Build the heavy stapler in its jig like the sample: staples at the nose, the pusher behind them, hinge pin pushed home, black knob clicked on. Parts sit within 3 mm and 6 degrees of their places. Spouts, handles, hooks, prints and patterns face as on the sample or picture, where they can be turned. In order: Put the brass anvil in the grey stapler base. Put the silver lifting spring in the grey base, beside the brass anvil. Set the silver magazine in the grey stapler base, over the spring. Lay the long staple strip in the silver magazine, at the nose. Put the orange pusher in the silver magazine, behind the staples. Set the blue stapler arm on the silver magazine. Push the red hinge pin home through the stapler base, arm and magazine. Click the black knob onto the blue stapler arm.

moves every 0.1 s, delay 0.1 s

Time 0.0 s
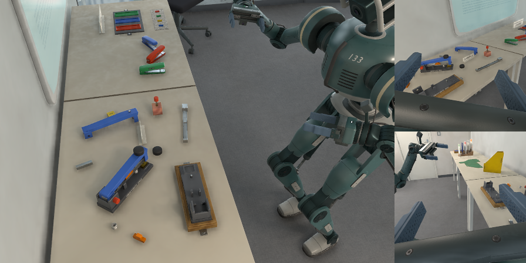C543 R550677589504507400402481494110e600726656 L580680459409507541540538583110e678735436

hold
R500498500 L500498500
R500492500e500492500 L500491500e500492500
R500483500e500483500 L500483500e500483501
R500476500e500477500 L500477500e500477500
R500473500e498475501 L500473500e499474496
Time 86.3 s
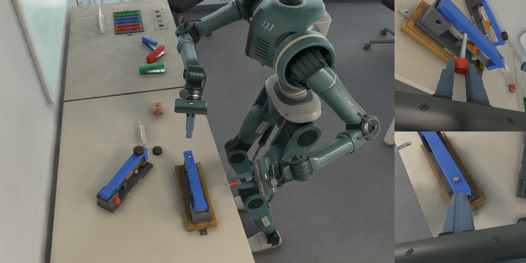C543 R493725483493572431401500511000e491689599 L527736443410544508478441578017e637711484

R503505448498497501500e514496451 L502520483484502501500
R503506453 L500519486486502501500
R502506463499499500500 L496515490490501500500
R501505474499499500500 L492511492495500500500
R499503488 L493506496498500500500
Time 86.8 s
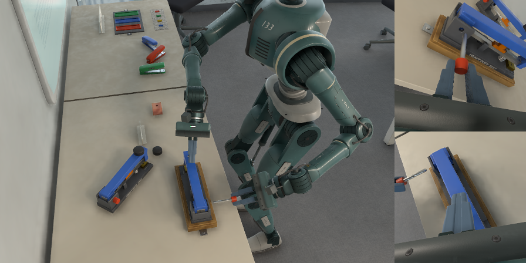C543 R496728459496571430400500507000e498687574 L527746435410543500481462590017e634715485

hold
hold
hold
hold
hold
R500503500
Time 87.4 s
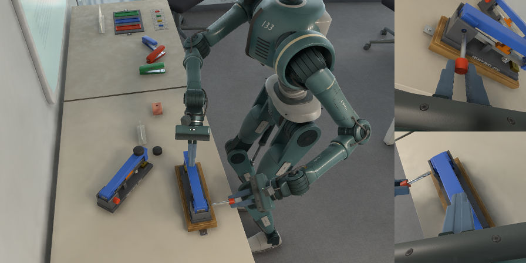C543 R496729457496571429400500506000e500687571 L526747434410543499481463591017e632716485

R501509499
R501513498
R501514498
R501514499
R501514499
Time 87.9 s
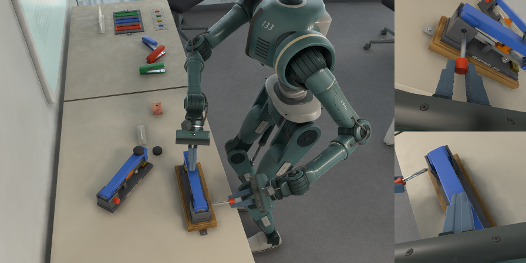C543 R496734457496571429400500506000e501689570 L526747434410543499481463591017e632716485

R501516500501500500500
R499517502
R497518504
hold
R496519505
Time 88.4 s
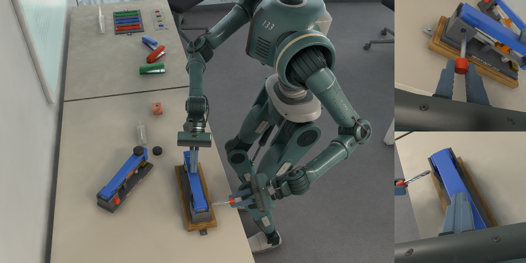C543 R497734455496568427400500505000e502691570 L526747435410543499481463591017e632716485

hold
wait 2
R497520505 L498501498500500499500
L497501497501500498500
L495502496501500498500
L494502496
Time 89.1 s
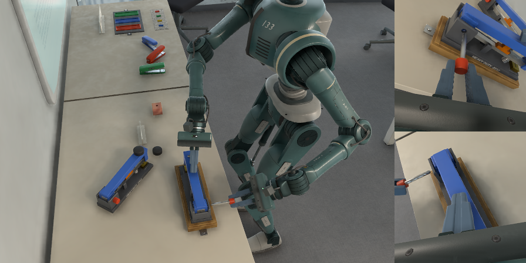C543 R497734455496567426400500505000e503691570 L525747434410544499481463591017e632716484

L494502497500500499500
L494501498
L493501498
L493501498
L492502498
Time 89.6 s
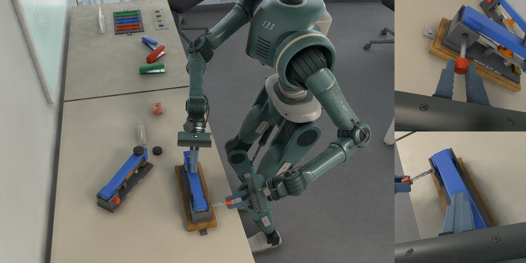C543 R497734455496567426400500505000e503691570 L523747433411545499480463591017e630716481

L491502497
L490502497
L490502497
L490502497
L491502498
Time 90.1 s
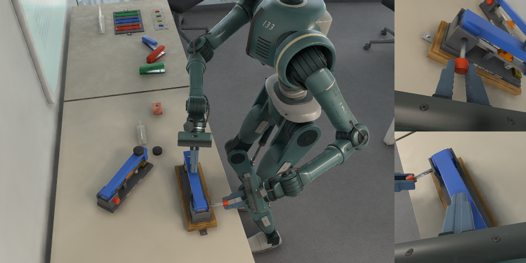C543 R497734455496567426400500505000e503691570 L520747433411545500481463591017e629717479

L491502498
L491502498
L490502497
L490502497
L490502497
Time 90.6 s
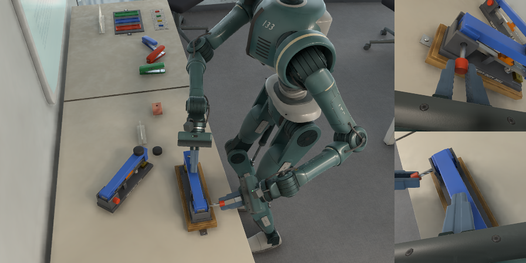C543 R497734455496567426400500505000e503691570 L517747432411545499480463591017e627718478

L490503497
L490503497
L491503498
L491503498
L490503497
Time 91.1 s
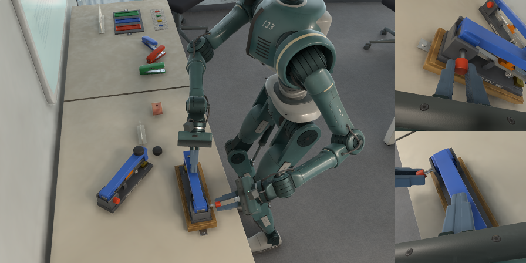C543 R497734455496567426400500505000e503691570 L514747431411545499481463591017e624719476

L490503497
L490503497
L491503497
L491503497
L490503498
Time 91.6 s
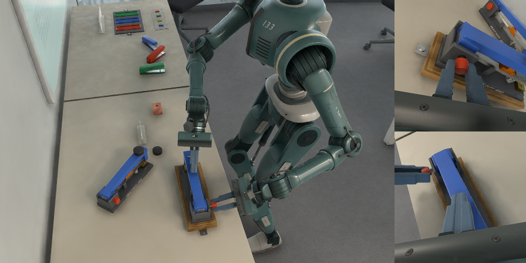C543 R497734455496567426400500505000e503691570 L511747431411545500481463591017e622720474

L490503497
L490503497
L491503497
L488503497
L486503496500500499500
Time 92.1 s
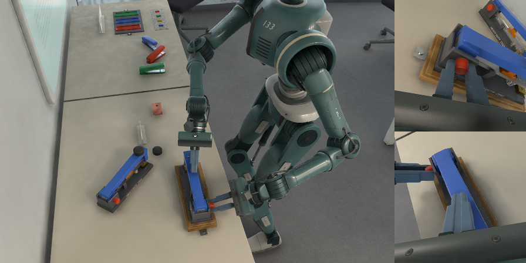C543 R498734455496567426400499505000e503691570 L509747430411545500481463591017e620721473

L484503496
R494521504 L482503495
L479503495
L497503498500500500500
R494522504
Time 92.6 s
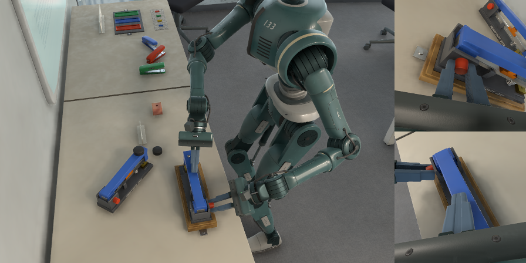C543 R498734455496567426400499505000e503691570 L509747430411546500481463591017e620721472

L496503499
hold
hold
hold
L498502499
hold
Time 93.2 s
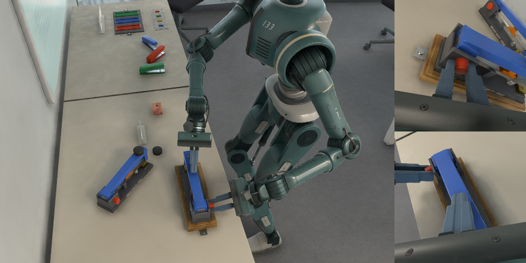C543 R497734455496567426400500505000e503691570 L509747430411546500481463591017e621720472

hold
hold
L499502499
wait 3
L499502499500500500511
hold
hold
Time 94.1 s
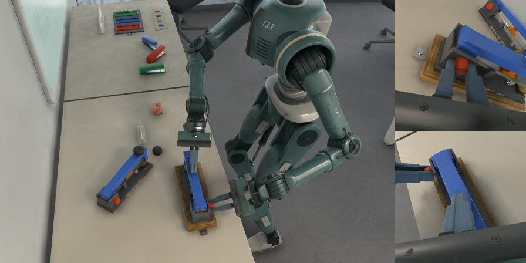C543 R497734455496567426400500505000e503691570 L509747430411545500482463591020e621720472

hold
R496520506 L500501499
R496510505 L508498500
R497498507 L515494503500499499534
R496489519505501499500 L511480507500500499500
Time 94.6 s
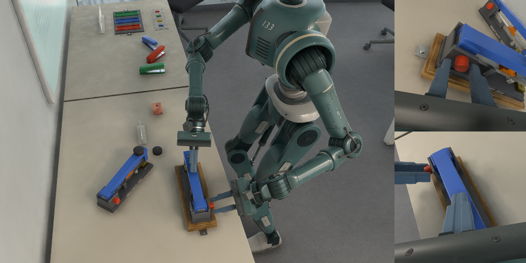C543 R497734456496569428400500506000e502691570 L512746430411546500481463591028e622720473

R494482533503501499500 L500465511499502498500
R491484548502502500500 L486461520497506497500
R490490554503503500500 L477468529495508495500
R490494557503504499500 L472476536494509494500
R490495557503504499500 L469481539494509494500
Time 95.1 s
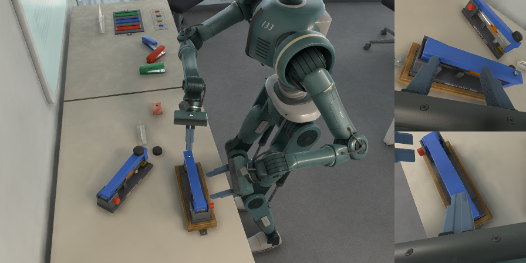C543 R493727477493573432400500510000e493689587 L507730441414551505487469594062e624717468

R491496558503504499500 L468487541494509494500
R490496558503504500500 L467491542494509494500
R490496558502504500500e498492554 L467494542494509494500
R490497558502504499500e501489554 L468497542495509494500
R490498558503504499500 L468500542495509494500e447510495
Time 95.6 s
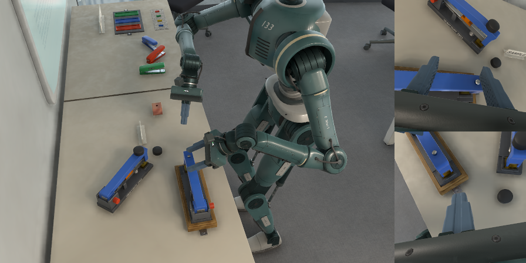C543 R488725507488575435402500517000e489687615 L490724462422561511499481598062e605720457

R491498558503504499500 L468503542494509494500
R491498558503504499500 L467507543494509494500
R490499558503503499500 L468510542494509494500
R490500558503503499500 L469514541495509494500
R490500557502504499500 L470518540495509494500
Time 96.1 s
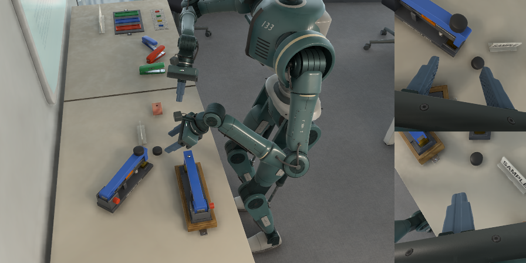C543 R482724537485579440403500524000e495682643 L473727484431571515513491599062e577724458

R491501557502504499500e529482546 L472524538494509494500
R491501557503504499500 L474529534494509494500
R490503556503504499500 L480535527495508495500
R491505551502503499500 L487536519496507495500
R493505541502502500500 L493533511497505497500e495503511
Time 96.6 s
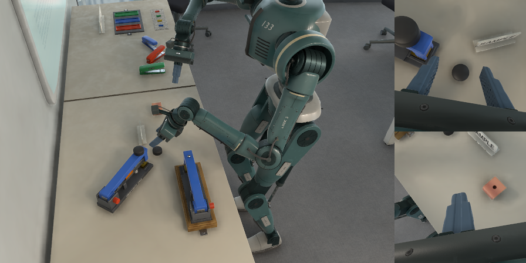C543 R477725567482581444405501531000e511673666 L459742501442580517527499596062e558725466

R495505529501502500500 L497524505498503498500
R497504515 L500515502
hold
L500501500
R500500500 L500500499
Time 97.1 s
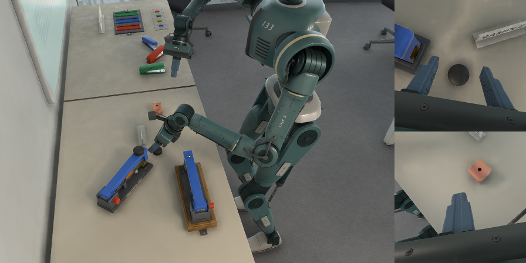C543 R476726577481582445406501533000e520670674 L458751504445582517531500595062e557725470

hold
hold
L502509501500501500500
L504518502
L503521501
L501518500
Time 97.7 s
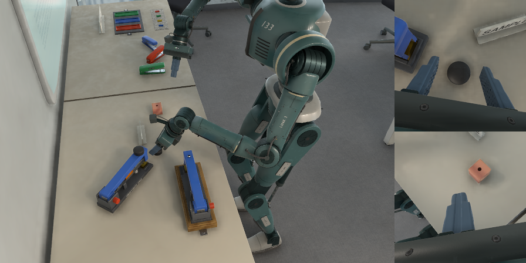C543 R476726577481582446406501533000e520670674 L459756504446582518531500595062e558726470

L500511501
L501504501
hold
hold
L500500500500500500460
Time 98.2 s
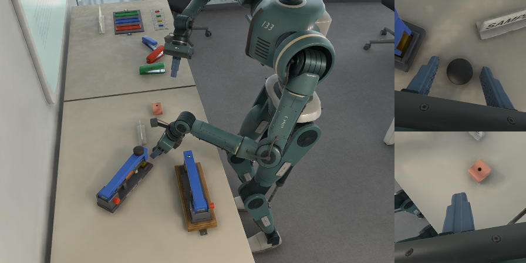C543 R476726577481582446406501533000e520670674 L459759504446582518531500595062e560727470

L500500500500500500460
L500500500500500500460
L500500500501500500460
L500500500500501500460
hold
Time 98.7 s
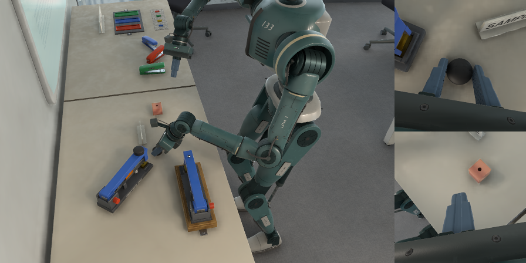C543 R476726577481582446406501533000e520670674 L459759504446582518532500595037e560727470

L500499499500500500500
L501490498
L504480495
L511472486500498500500
L518468478500496500500
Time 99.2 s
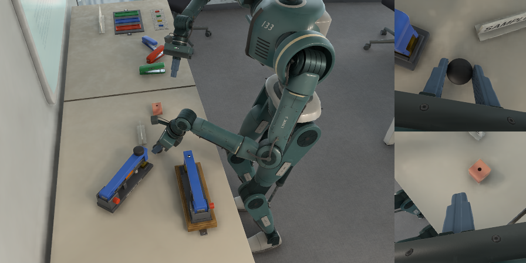C543 R476726577481582446406501533000e520670674 L460754502445582518532500595036e560726469

L523465473500495499500e514496483
L524464471500494499500
L525465470500494499500
L525467470500494499500
L524471470500494499500
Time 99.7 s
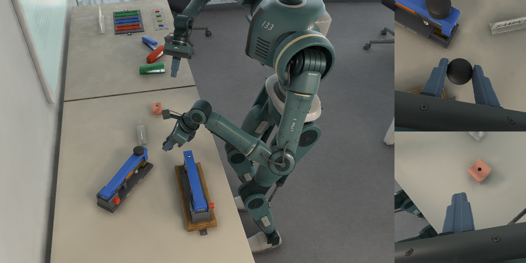C543 R476726577481582445406501533000e520669674 L473735488444582513522500598036e567723459

L523476472500494499500
L519486476
L515496483500498500500
L508500491
hold
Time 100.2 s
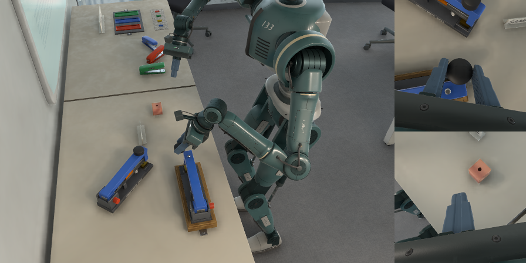C543 R476726577481582446406501533000e520670674 L483727476444582509515499599036e575719450

hold
hold
hold
L508501496e509501501
L516502493
L519504492
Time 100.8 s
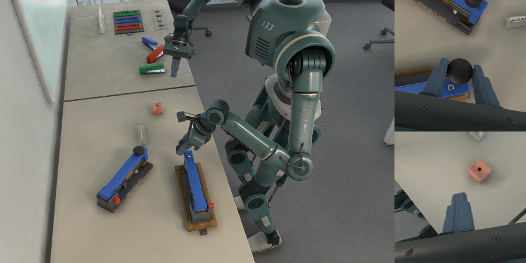C543 R476726577481582446406501533000e520669674 L485727475444582509515499599036e578719450

L516505494
L509504496
hold
hold
hold
L500501500501500500500
